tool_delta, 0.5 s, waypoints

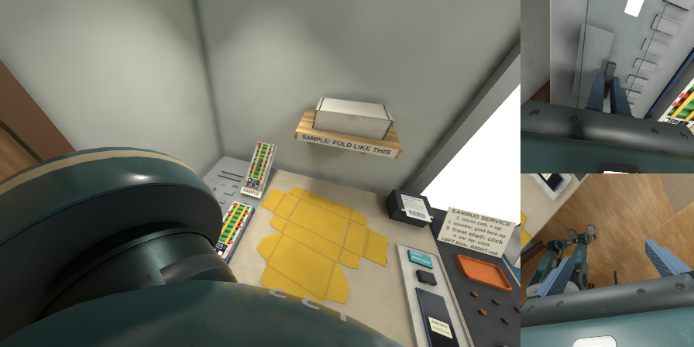R 455 212 -199, 0 100 0, 68 0 -73, 110. L -282 553 413, -1 100 1, 95 1 -31, 11. Base. Head 47 41. Camera 612, 0 66 75, 100 0 0

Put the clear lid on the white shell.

R500500501500500500500 L503611498500501498495 B500500500 E500500
